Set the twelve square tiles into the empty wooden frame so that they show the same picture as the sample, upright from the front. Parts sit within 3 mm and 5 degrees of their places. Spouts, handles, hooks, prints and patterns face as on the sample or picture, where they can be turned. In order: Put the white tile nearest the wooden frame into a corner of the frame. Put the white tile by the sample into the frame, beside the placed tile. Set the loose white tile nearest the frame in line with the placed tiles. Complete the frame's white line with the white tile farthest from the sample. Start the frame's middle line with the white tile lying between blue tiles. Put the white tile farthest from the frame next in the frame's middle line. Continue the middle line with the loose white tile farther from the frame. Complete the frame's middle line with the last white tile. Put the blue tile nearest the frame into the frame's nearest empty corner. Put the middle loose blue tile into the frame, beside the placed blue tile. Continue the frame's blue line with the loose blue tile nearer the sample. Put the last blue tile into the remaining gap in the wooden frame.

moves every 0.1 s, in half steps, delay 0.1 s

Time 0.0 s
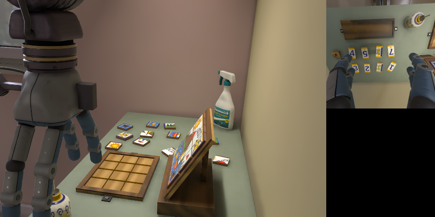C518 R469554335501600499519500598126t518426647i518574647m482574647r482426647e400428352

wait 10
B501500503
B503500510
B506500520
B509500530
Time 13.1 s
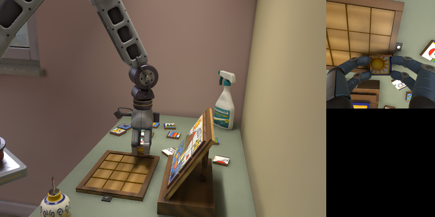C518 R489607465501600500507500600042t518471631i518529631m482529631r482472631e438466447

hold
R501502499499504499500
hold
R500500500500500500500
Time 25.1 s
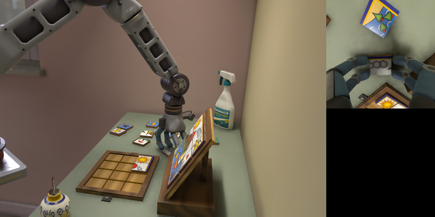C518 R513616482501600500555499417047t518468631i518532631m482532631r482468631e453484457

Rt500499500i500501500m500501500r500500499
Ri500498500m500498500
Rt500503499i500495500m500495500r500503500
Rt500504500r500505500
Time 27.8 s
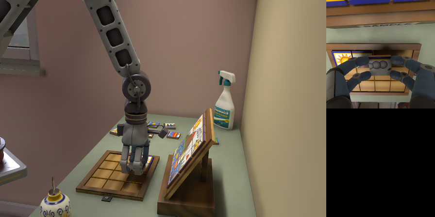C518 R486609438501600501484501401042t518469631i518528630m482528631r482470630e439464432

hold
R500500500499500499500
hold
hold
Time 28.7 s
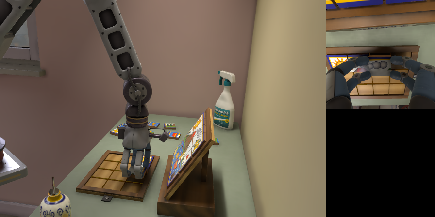C518 R486611437501600500483500401042t518469631i518528630m482528631r482470630e441465432

R500512500
R500508500t500505498i500492497m500492497r500508497
R500506500t500502499i500497499m500497499r500503499
Rt500499500i500501500m500501500r500499500
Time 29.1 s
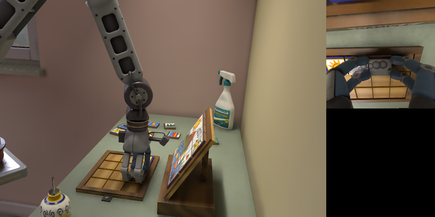C518 R486613437501600500483500401042t518469631i518528630m482528631r482470630e443467432

hold
R500498500t500498500i500501500m500502500r500498500
R500492500i500502500
R499484501i500502500m500502500
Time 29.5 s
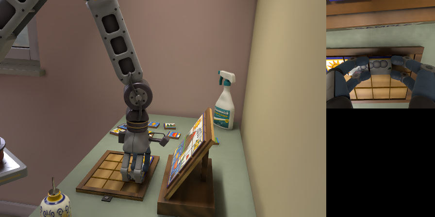C518 R486614437501600500483500401044t518469631i518529631m482529631r482470630e443467432

R496478510500496500500t500498502i500504502m500504502r500497503
R491474524501490501500t500499502r500498502
R485476549501482501500
R478478573500472500500i500501500m500501500
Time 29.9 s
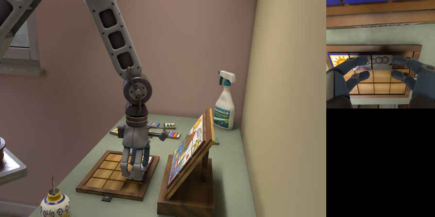C518 R485610439501600500486500401050t518466632i518532632m482532632r482467632e440464433

R471484599500462500500
R464490617500454500500
R462496629500450500500
R460498630503448500500
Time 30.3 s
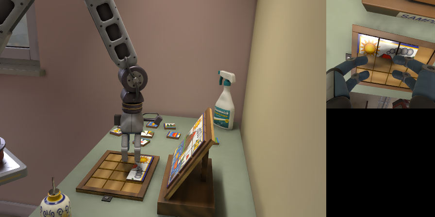C518 R480606458501600500510500401050t518467632i518533632m482533632r482467632e434462443

R462500629503448500500
R462500629501448501500
R460500630501450501500
R460500630501450501500
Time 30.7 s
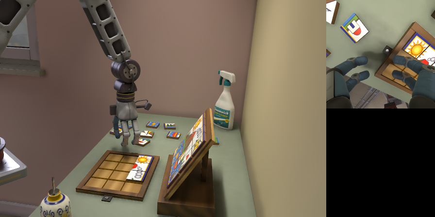C518 R472606484501600500545500411050t518467632i518533632m482533632r482467632e429463457

R460502630501450501500
R463506627500450500500
R467512609503456500500
R473516590503464500500
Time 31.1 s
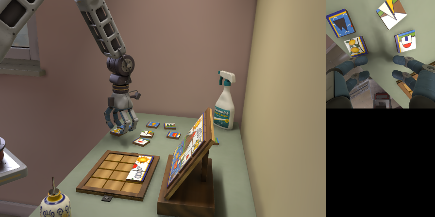C518 R464606510500600500573499432050t518467632i518533632m482533632r482467632e424467472

R482516560501476501500
R488516539500486500500
R495510517
R499504507503498500500
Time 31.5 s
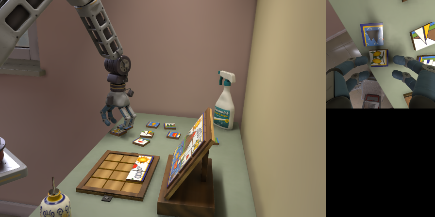C518 R459609524500600500585500447050t518467632i518533632m482533632r482467632e422472480

hold
R501500499500500500500
hold
hold
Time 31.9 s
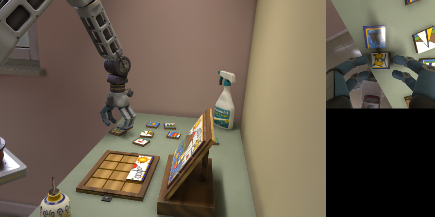C518 R459610525501600501586500448050t518467632i518533632m482533632r482467632e422472481

hold
R501512499
R501526499
R503532500
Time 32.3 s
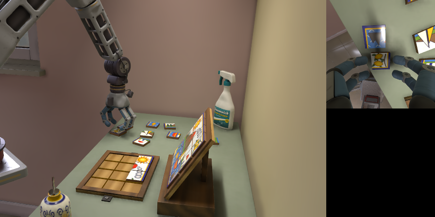C518 R459611525501600501585500448050t518467632i518533632m482533632r482467632e423473481

R501526501t500502498i500499498m500498498r500502498
R500518500t500503499i500497499m500496499r500504499
R500510500t500501499i500499499m500499499r500501499
R500504500t500501500i500498499m500498499r500502499
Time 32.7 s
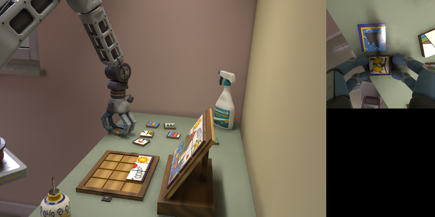C518 R459616525501600501585500448047t518469631i518531631m482531631r482469631e425476483

R500502500t500500499i500501500m500501500r500499500
Ri500498500m500498500r500502500
Rt500503500i500495500m500495500r500505500
Rt500504500
Rt500502500i500499500m500499500r500501500
Rt500504499i500495498m500495498r500505498
Rt500505498i500494497m500494497r500506497
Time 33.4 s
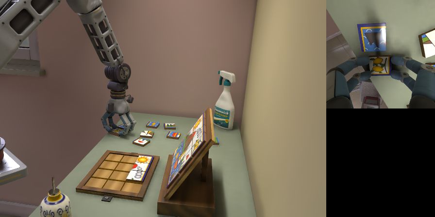C518 R459616525501600501586500448043t518470631i518529630m482529630r482471630e425476483

R500500500i500494498
R500494500
R500484497r500505499
R502470489i500494498m500493498r500506498
R505462474500498500500t500505498i500493498r500507498
R511462450500494500500t500506498i500492497m500492497
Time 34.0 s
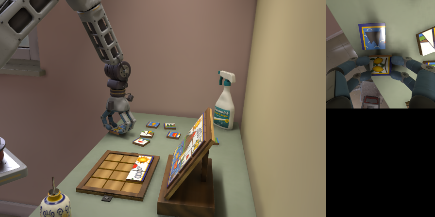C518 R460614524501600501586500448043t518471631i518529630m482529630r482471630e424474482

R518466429500492500500t500507498i500491497m500491497r500508497
R523476409500490500500i500490497m500490497r500509497
R525484397500490500500t500508497i500489496m500489496r500510496
R526494390500488500500
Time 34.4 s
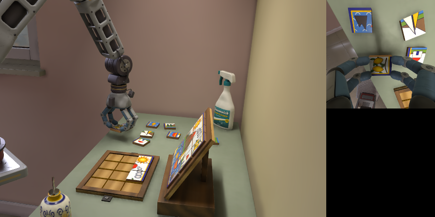C518 R463607511501600501588500453042t518471631i518529631m482529630r482471630e424467472

R528498389500488500500
R526500390500488500500
R526498390499488499500
R526500390497488500500
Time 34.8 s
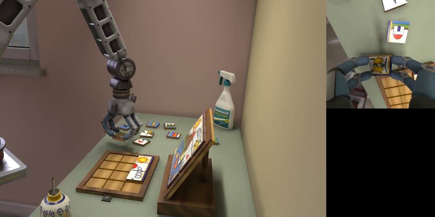C518 R468606489501600502592500460042t518471631i518529631m482529630r482471630e427463459

R526500390497488500500
R526500390500490500500
R526500390500490500500
R526500390499488499500
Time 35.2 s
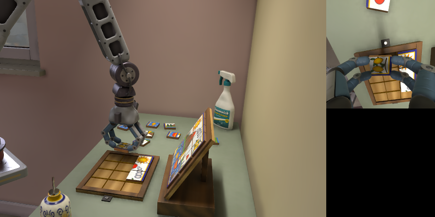C518 R474606466501600501595500468042t518471631i518529631m482529630r482471630e431461447

R526502390499488499500
R526502390499488499500
R528506392499488501500
R524508402499490501500
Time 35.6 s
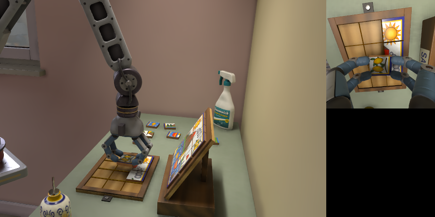C518 R479607444501600501597499475042t518471631i518529631m482529630r482471630e434461435

R521512416499492499500
R514514439499494499500
R510512460
R506508481
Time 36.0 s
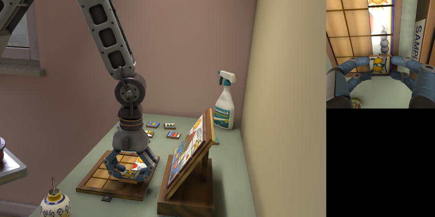C518 R483609426501600501598499482042t518471631i518529631m482529630r482471630e438463425

R503502494
hold
R499498501500498500500
hold
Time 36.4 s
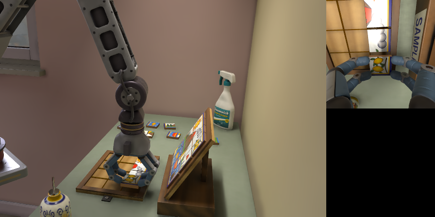C518 R484610424501600500598499482042t518471631i518529631m482529630r482471630e439464424

R500500500
hold
R500504500
R500510503
R500516503499502499500
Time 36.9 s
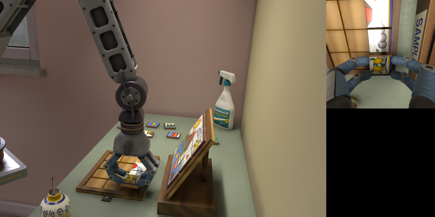C518 R484610424501600500599499483042t518471631i518529631m482529630r482471630e439464424

R499518501
R499516501
R500512500
R500508500t500504498i500494498m500494498r500505499
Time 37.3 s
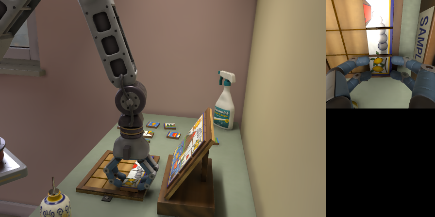C518 R484613424501600500598499482042t518471631i518529631m482529630r482471630e442466424

Rt500501500i500499500m500499500r500501500
R500502500t500499500i500501500m500501500r500499500
R500500500
R500494500t500498500i500502500m500502500r500498500
R500486500t500498500i500502500m500502500r500498500
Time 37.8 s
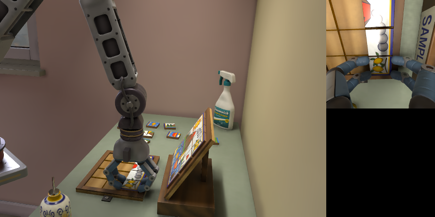C518 R484614424501600500598499482044t518470631i518530631m482530630r482471630e443466424

R502480504500498500500t500497501i500503501m500503501r500497501
R503476514500492500500m500502502r500497502
R508474535500484500500i500502501
R515476558500476500500i500501501m500501501
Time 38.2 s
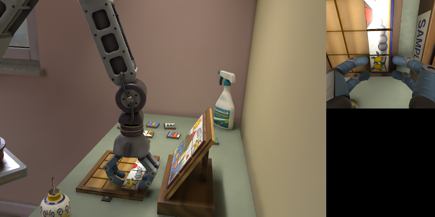C518 R484611425501600500599499484049t518467632i518532631m482532631r482468631e440464425

R518482583500466503500
R525486605500456500500
R528492619500448500500
R529498624500446500500
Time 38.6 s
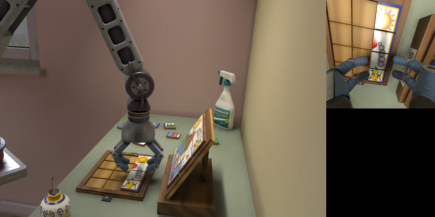C518 R488607441501600500600499507051t518467632i518533632m482533632r482467632e438463433

R529500624501446501500
R531500625501448501500
R529500624501448501500
R529500624501446499500
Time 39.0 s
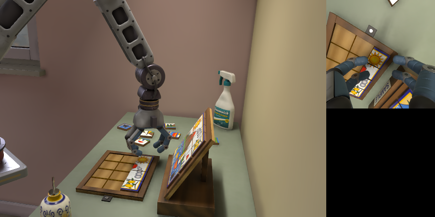C518 R494606466501600500590500543051t518467632i518533632m482533632r482467632e440468447

R531500622501446499500
R531502625501446499500
R529502624501448501500
R529500624501448501500
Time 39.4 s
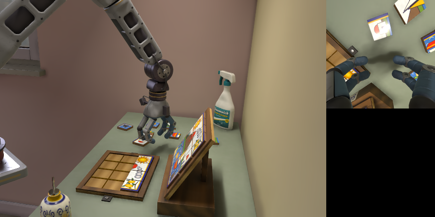C518 R500606491501600500568500573051t518467632i518533632m482533632r482467632e442475460

R531500622501448499500
R529500624501446499500
R529502624501446499500
R531506625500446500500
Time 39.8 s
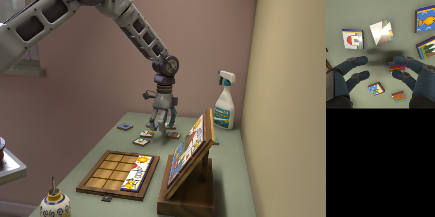C518 R506606516501600500537500593051t518467632i518533632m482533632r482467632e445485473

R528510614500452500500
R523514598501460501500
R518514572503470500500
R513516548501480499500
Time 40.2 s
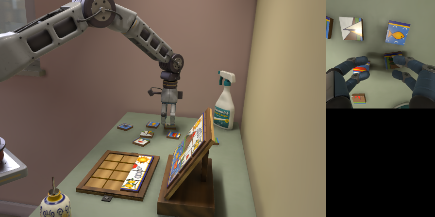C518 R511608539500600499504501600051t518467632i518533632m482533632r482467632e447501485

R506512525501488499500
R503508511
hold
hold
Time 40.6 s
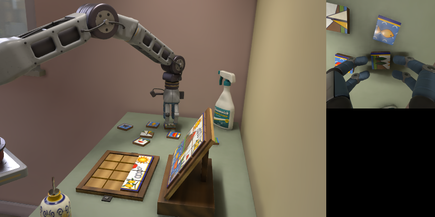C518 R513610546501600500493500600051t518467632i518533632m482533632r482467632e448508489

hold
R499512499
R496524499
R496530499
R497526500t500502499i500498498m500499498r500501498
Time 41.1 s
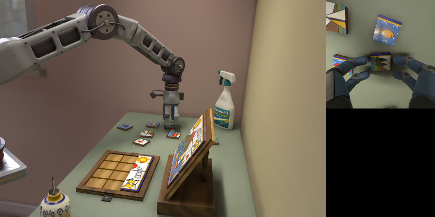C518 R512612546501600500493500600051t518467632i518533632m482533632r482467632e448508489

R500518500t500503499i500496499m500497499r500503499
R501510501t500501499i500499499m500499499r500501499
Rt500504500i500497500m500496500r500504500
R500502500t500503500i500495500
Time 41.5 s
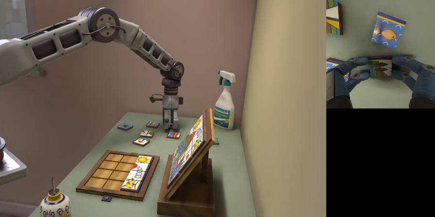C518 R512616546501600500493500600046t518469631i518531631m482531631r482469631e449510490

Rt500499501m500496500r500504500
Rt500502499i500494498m500494498r500505498
Rt500504498i500492497m500491497r500509497
Rm500492497
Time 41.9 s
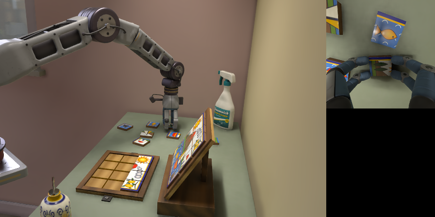C518 R512616546501600500493500600043t518470631i518529631m482529631r482471631e449510490

R500494500m500493498r500508498
R500484497
R497470489500506500500
R492462479500514500500t500505498i500492497m500492497r500509497
R483460457500530500500
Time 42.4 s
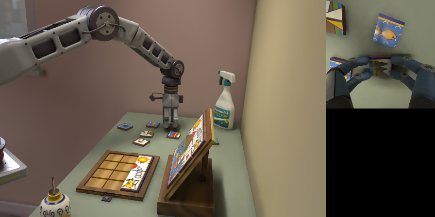C518 R512614545501600500495500600043t518470631i518528631m482528631r482471631e448508489

R472466433500544500500t500506498i500491497m500490497r500511496
R460474408500558500500t500507498i500490497
R453484393500570500500i500489496m500488496r500512495
R450492381500576500500t500508497i500488495m500487495r500513495
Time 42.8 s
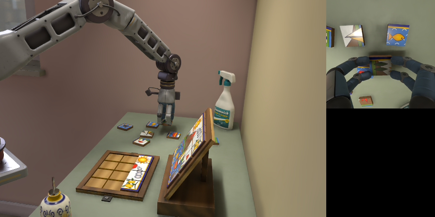C518 R507607533501600501523499597042t518470631i518529631m482529631r482471631e445493482

R448496380499578501500
R448500380499578501500
R448500380499576501500
R448500380500576500500
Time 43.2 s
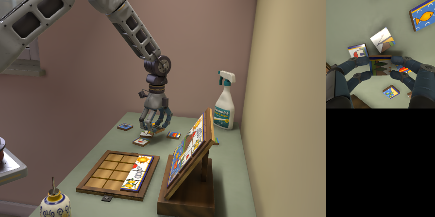C518 R496606509501600501570499572042t518470631i518529631m482529631r482471631e440478469

R448500383500578500500
R450502381499578501500
R450506384499576501500
R456510398499566501500
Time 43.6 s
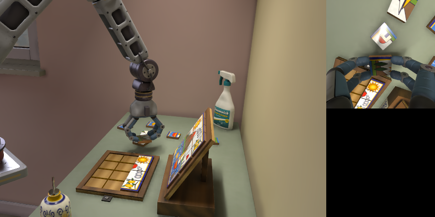C518 R486606485501600501597498526042t518470631i518529631m482529631r482471631e436468457

R464512419500552500500
R476512444500536500500
R485510464499522501500
R494508483499510501500
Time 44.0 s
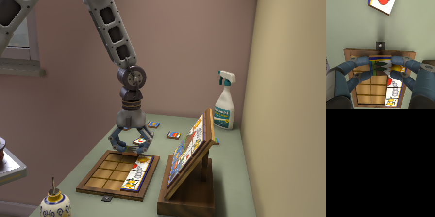C518 R479609467502600501599499487042t518470631i518529631m482529631r482471631e435464449

hold
hold
hold
R501506501
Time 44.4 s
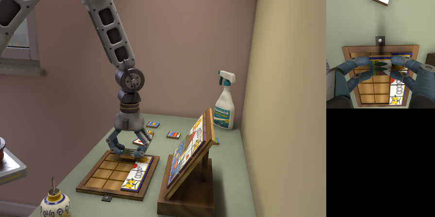C518 R478610465501600500599499483042t518470631i518529631m482529631r482471631e435464448

R501512501500502500500
R501516501
R500514500
R500512500
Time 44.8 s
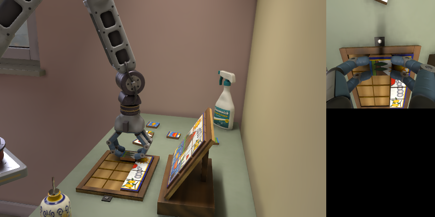C518 R478612465501600500598499482042t518470631i518529631m482529631r482471631e437465449

R500508500t500506498i500491497m500490497r500510497
R500506500t500502499i500497499m500497499r500503499
Rt500499500i500501500m500501500r500499500
hold
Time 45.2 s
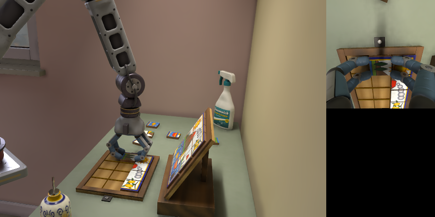C518 R478614465501600500598499482042t518470631i518529631m482529631r482471631e438467449

R500498500t500499500i500502500m500502500r500499500
R500492500t500498500i500502500r500498500
R501484501m500502500
R509478505500504500500t500497501i500503501m500503501r500496501
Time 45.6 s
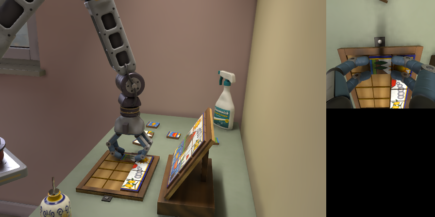C518 R478613465501600500598499482046t518469631i518530631m482530631r482470631e438466449

R520476511500512500500t500498501r500497501
R540476524500522500500t500499501m500502501
R561480538500534500500
R585486553499546501500
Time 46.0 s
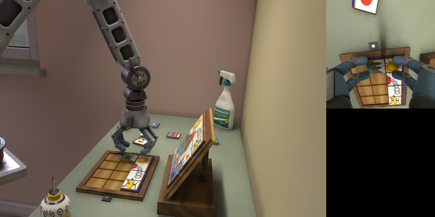C518 R484608469501600500596499472050t518467632i518533632m482533632r482467632e436465449

R602492560499556501500
R611496566500560500500
R612498567501560499500
R612500567501560499500
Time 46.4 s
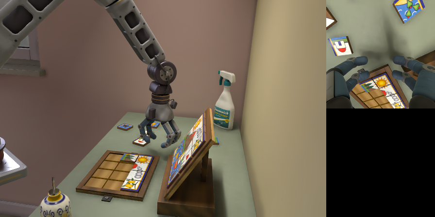C518 R504606481500600500578500437050t518467632i518533632m482533632r482467632e444473454

R612500567501560499500
R611500569499562499500
R611500569499562499500
R611504566500560497500
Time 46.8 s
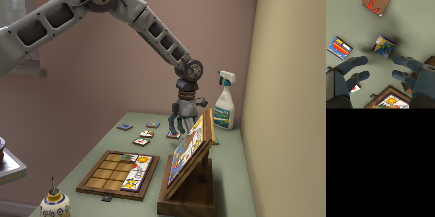C518 R526606495500600499545499411050t518467632i518533632m482533632r482467632e454488461

R608506563501558499500
R595510556501550499500
R581514548501542499500
R558514535501530496500
